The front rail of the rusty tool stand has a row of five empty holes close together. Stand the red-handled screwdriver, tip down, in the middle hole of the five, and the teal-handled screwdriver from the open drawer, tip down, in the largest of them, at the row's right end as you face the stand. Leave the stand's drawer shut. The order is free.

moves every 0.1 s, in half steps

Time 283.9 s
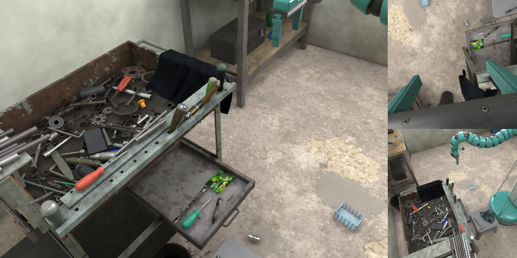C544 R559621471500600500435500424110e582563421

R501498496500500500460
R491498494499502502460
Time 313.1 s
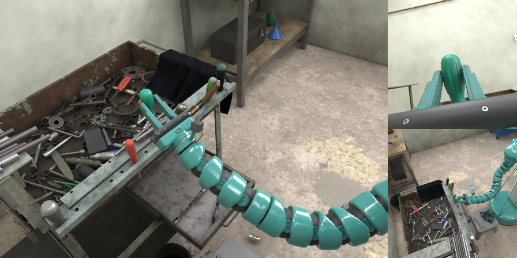C544 R458628413439446558569500572034e542685351

R499506498e498510501
R499510498e498514501
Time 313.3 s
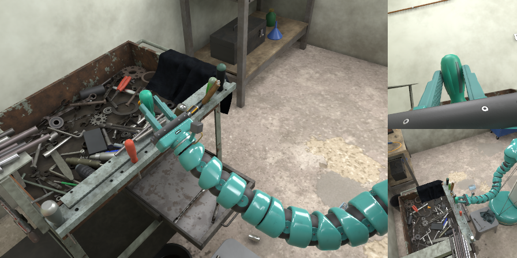C544 R457629412439446558569500572034e542685351

R499518498e498520501
R500526500e497524503
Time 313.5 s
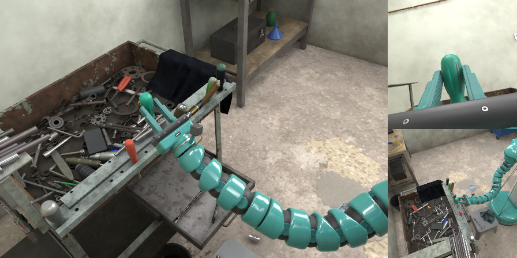C544 R457631412439446558569500572034e542687351

R501534498e504528501
R502548499e504538501
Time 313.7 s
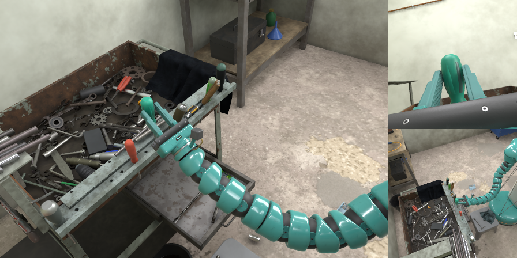C544 R457635412439446558569500572034e542690351

R502560499500502500500
R501566498
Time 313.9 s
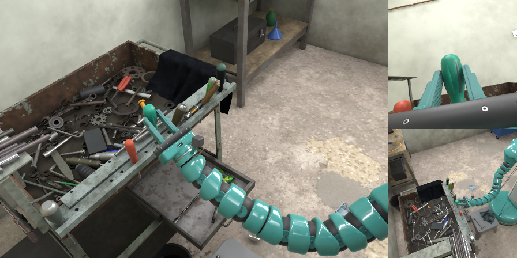C544 R457642412440446559570500572034e543695351

R501564498
R501556498
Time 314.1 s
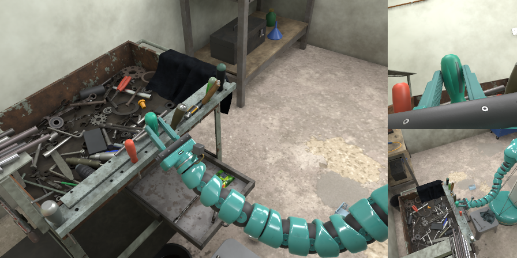C544 R457649412440446559570500572034e544700352

R500542500
R499528498
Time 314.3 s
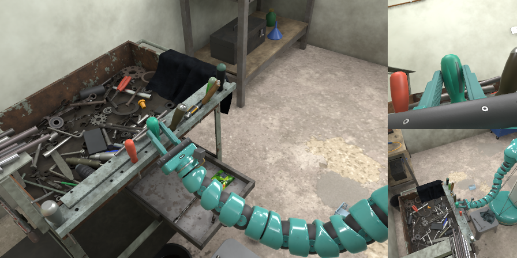C544 R457653413440446559570500571034e545703352

R499514496
hold
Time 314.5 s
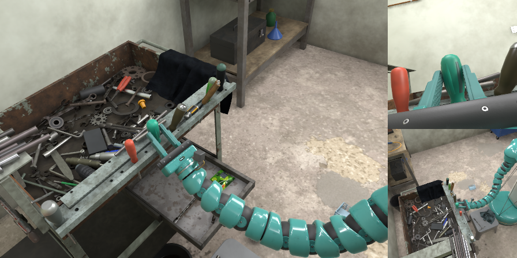C544 R457655412440446559570500572034e545704352

hold
hold
R501500498500500500524
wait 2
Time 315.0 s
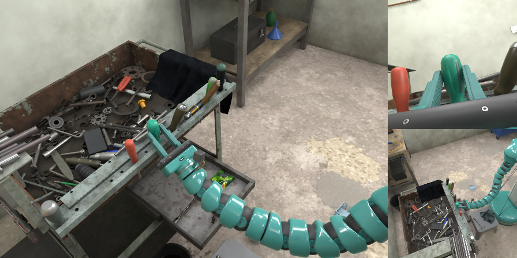C544 R457655412440446559570500572034e545704352

hold
hold
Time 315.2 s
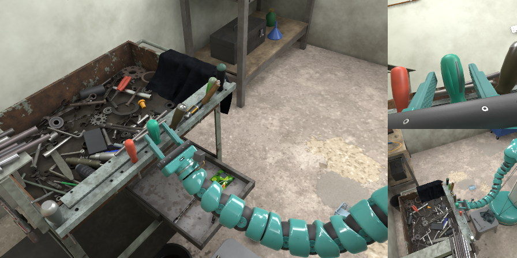C544 R457655412440446559570500572058e545704352

hold
R503498495
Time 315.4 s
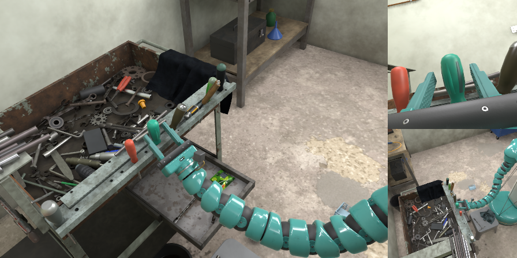C544 R457655412440446559570500572058e545704352

R509498488
R522502479
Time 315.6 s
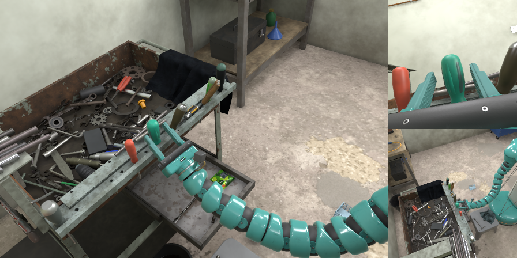C544 R458655412440446559570500572058e546704351

R537508470499500498500
R549522471498500491494
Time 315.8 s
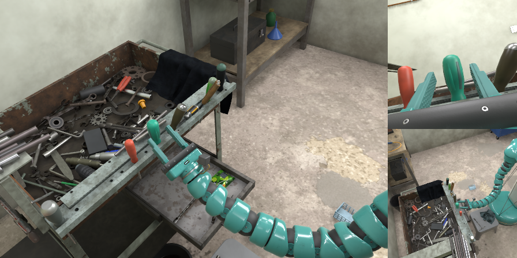C544 R462656409439447559570500572058e549706347

R555546481496498484500
R557572494494498476500
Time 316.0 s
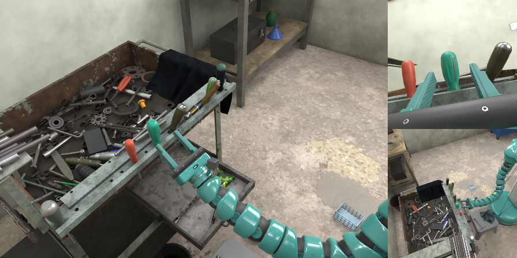C544 R467661406436452559569497572058e554709342

R559586505493500471500
R559596511492500467500
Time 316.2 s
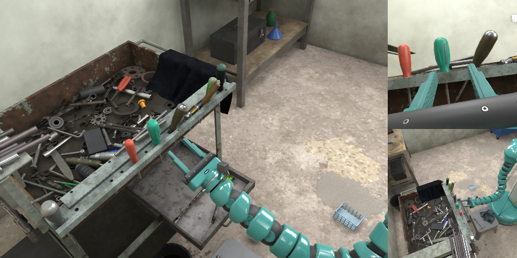C544 R474670407431460560568491573052e561713338

R559600511492498467494
R559596511492498467500
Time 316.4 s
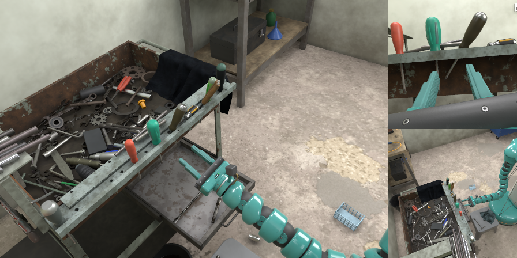C544 R480680408426471560566485574046e569716336

R560598514492500467494
R559600513490500466500
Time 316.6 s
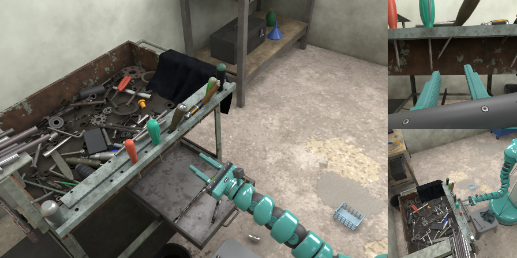C544 R486691410422482560563479575040e575719334

R561598512490498466494e554516491
R561598510490498466500
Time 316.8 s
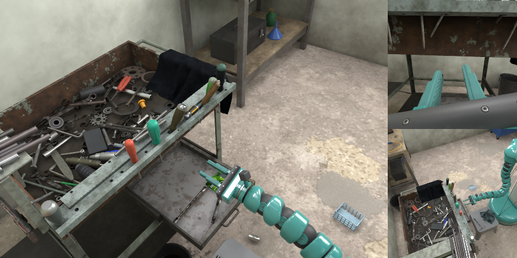C544 R493702411420493560559474576034e581720333

R563598512492498467494
R561598512493498465500
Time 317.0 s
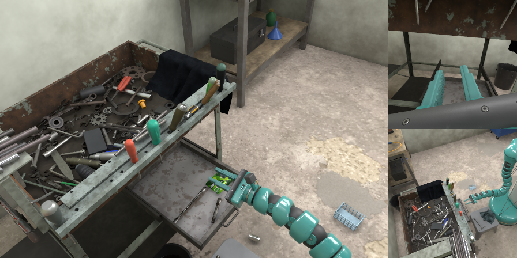C544 R500712413420504559555469577028e586723333

R561600510491498464494e539512500
R563598510490500466500e538514504
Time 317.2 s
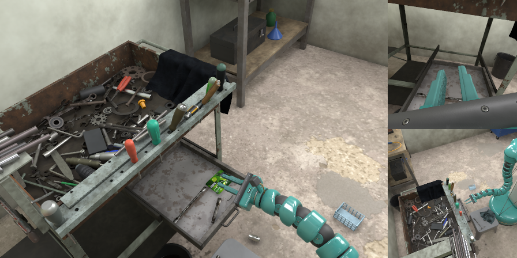C544 R506723414420517558550465579022e591724333

R563598510492500467494e537518508
R565598511493498465500e535516509
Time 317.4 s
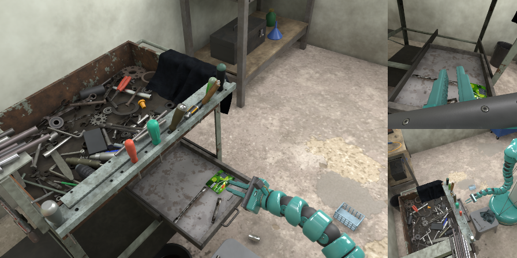C544 R513734415423528557546462580016e595727334

R565598511491498464494e530516512
R565596511490498466500e527516515
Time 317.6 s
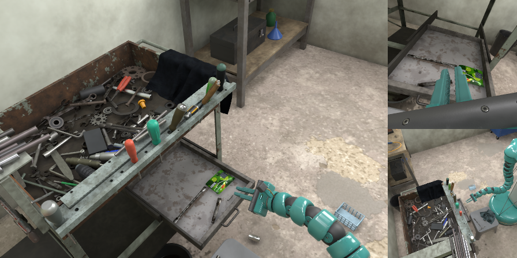C544 R520744416426539555540459582010e599728336

R565596511493498465497e526516517
R559596511492498467500e524518519
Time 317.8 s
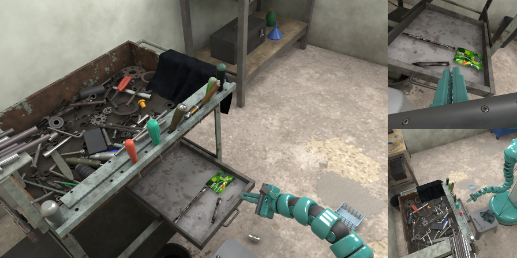C544 R525752417430547554535457583004e602730338

R546598512493500471497e517522523
R525596517495500480500
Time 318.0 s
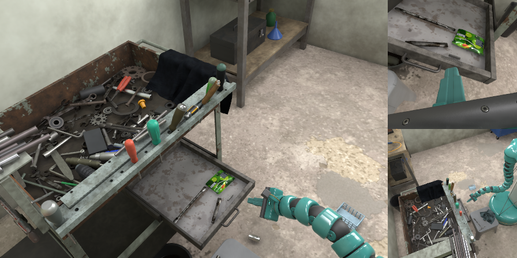C544 R531763419435556552530455585000e604733340

R499592520497500487500
R478572527
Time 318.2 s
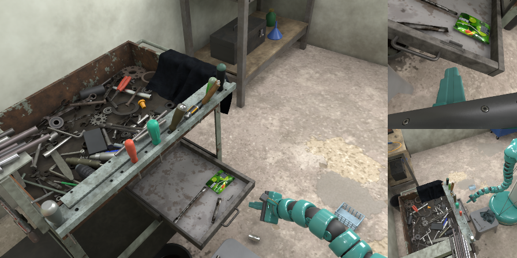C544 R532776422440561551526455585000e604736344

R468550529499500498500
R463526530
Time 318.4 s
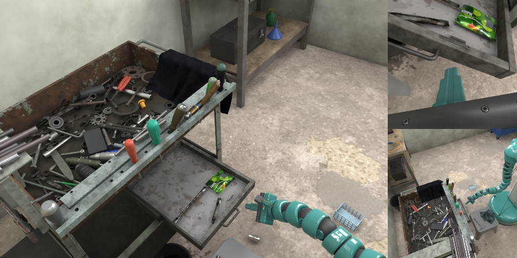C544 R529782425440562551526455585000e601737348

R461508529
R461502531
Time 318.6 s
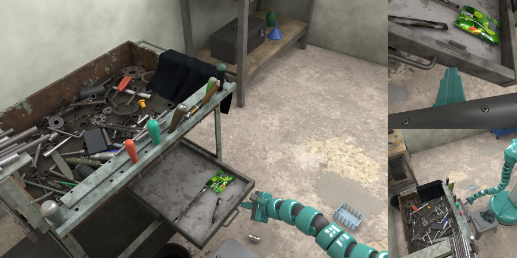C544 R526783427440562551526455585000e597737351

R457496538e467494547
R447496546
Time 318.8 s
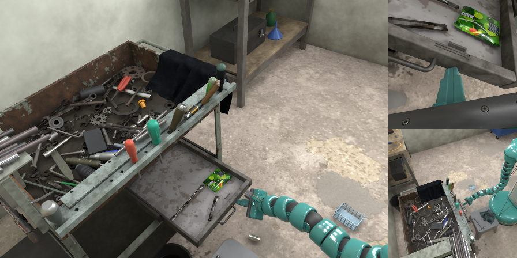C544 R520783432440562551526455586000e593737356

R439496550
R436496554
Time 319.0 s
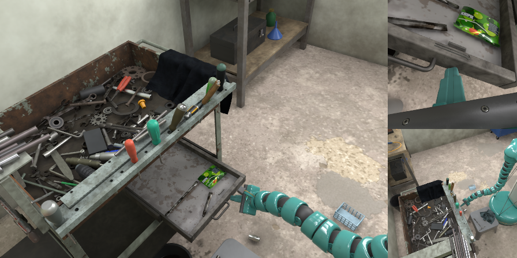C544 R514783437440562551526455585000e588735362

R436498554
R436498554
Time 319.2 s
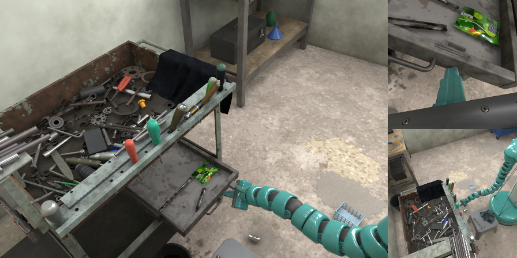C544 R507783443440562551526455585000e582733370

R434498553
R437496552
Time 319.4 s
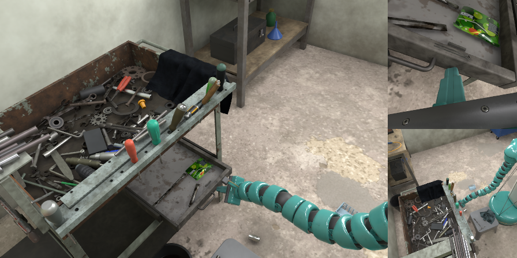C544 R500784449440562551526455585000e576729378

R440494548
R450494541
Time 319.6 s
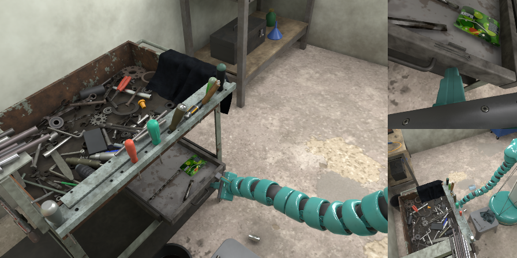C544 R495783453440562551526455585000e571725386

R461496531
R472496522
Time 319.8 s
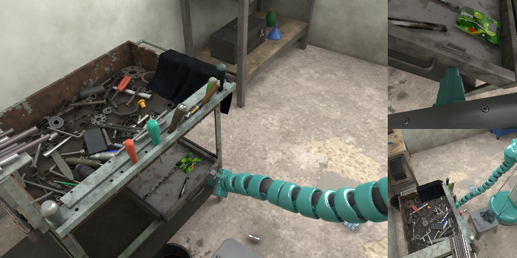C544 R489783458440562551526455585000e567722392

R482496514
R488498505
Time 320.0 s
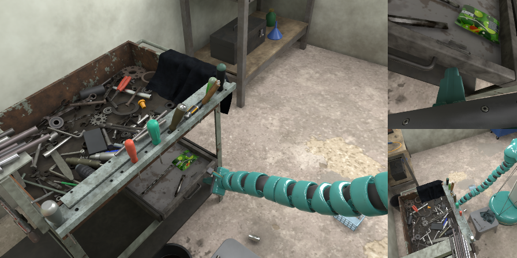C544 R487783460440562551526455585000e565720395

R495498505
hold
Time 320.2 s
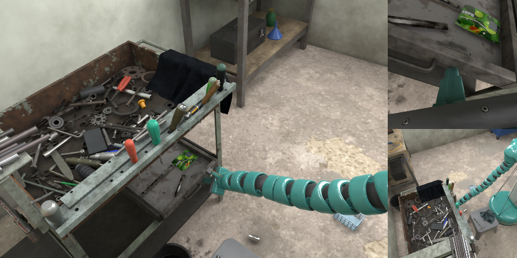C544 R487783460440562551526455585000e564719396

hold
R503496497
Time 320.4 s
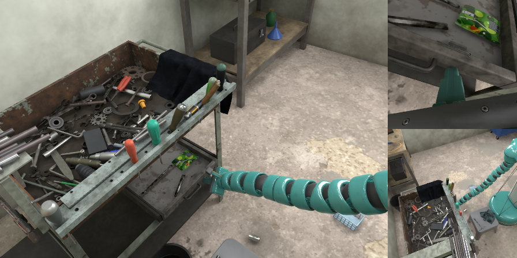C544 R487783460440562551526455585000e564719396

R511490490500500500540
R525480477500500500540
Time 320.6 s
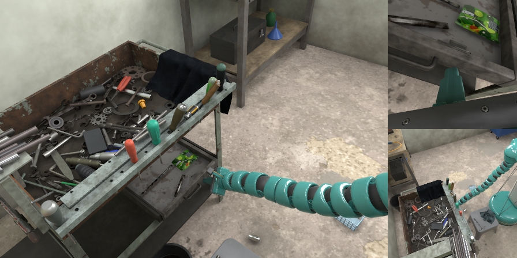C544 R488782459440562551526455586000e566720394

R537468468502500501540
R548460459500500500540
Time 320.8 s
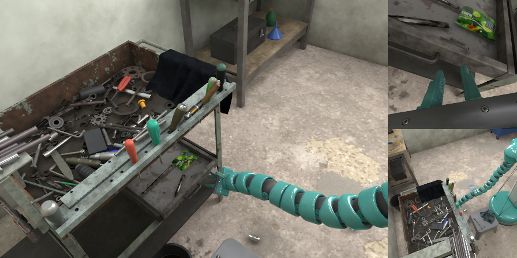C544 R491779456440562551526455585028e569723387

R551452454500500500540e521506411
R551448455500500500540e515496413
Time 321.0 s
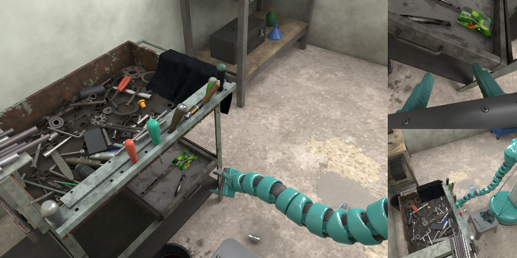C544 R498773450440562551526455586077e572724378

R549446461502500501540e513494425
R539460469502500501524
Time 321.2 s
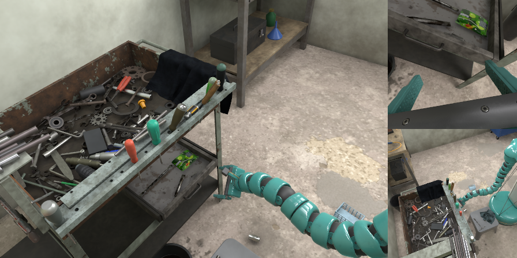C544 R503768446440562551525455586110e573724370

R524474479
R511488488
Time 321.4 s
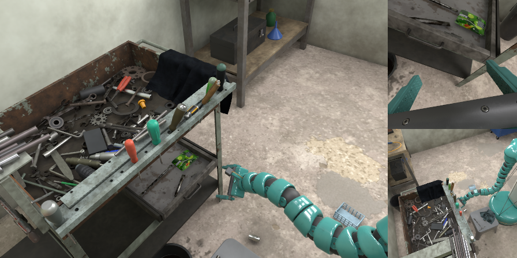C544 R505766445440562551526455586110e575723366

R505494495
hold
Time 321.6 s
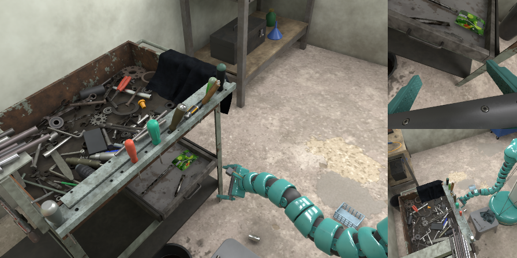C544 R506766445440562551526455585110e575723365

hold
hold
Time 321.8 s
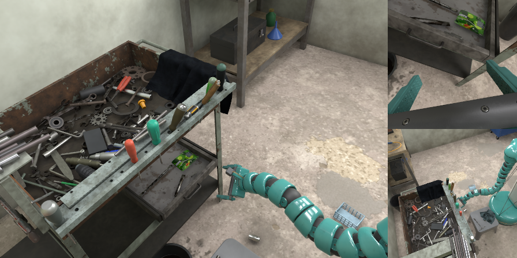C544 R506766445440562551526455585110e575723365

hold
hold
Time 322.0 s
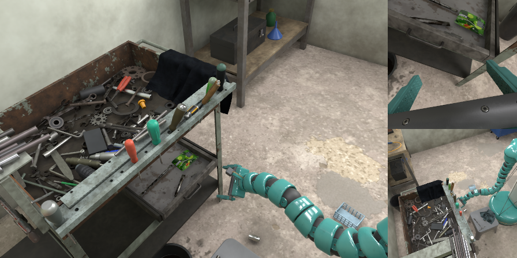C544 R506766445440562551526455585110e575723365

hold
hold
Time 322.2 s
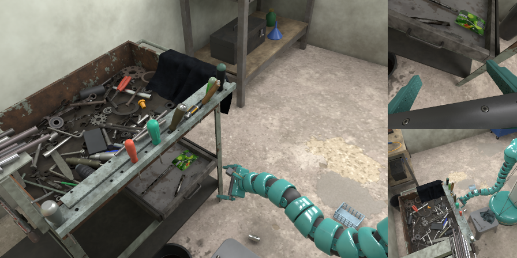C544 R506766445440562551526455585110e575723365

done
